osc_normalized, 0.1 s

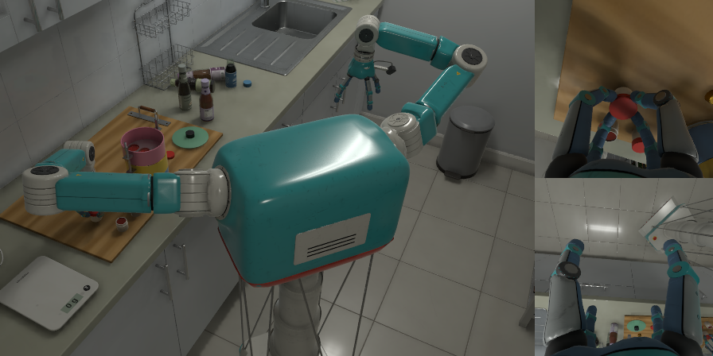R 361 -344 299, 0 -1 -100, 0 100 -1, 126, tips 0 -73 123, 72 0 123, 0 72 123, -72 0 123. L 398 497 62, -1 0 -100, 91 41 0, 31, tips 0 21 122, 22 0 122, 0 -23 122, -22 0 122. Base. Camera -819 470 1167, 69 -30 -66, -38 -92 2

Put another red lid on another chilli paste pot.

[0.000, 0.000, 0.000, 0.000, 0.000, 0.000, -1.00, 0.000, 0.000, 0.000, 0.000, 0.000, 0.000, 0.000, 0.000, 0.000, 0.000, 0.000, 0.000, 0.003, 0.002, -0.025, 0.000, 0.000, 0.000, 0.75, 0.000, 0.013, 0.010, 0.019, 0.003, 0.016, 0.000, -0.022, 0.016, -0.019, 0.003, 0.016, 0.000, 0.000, 0.000]
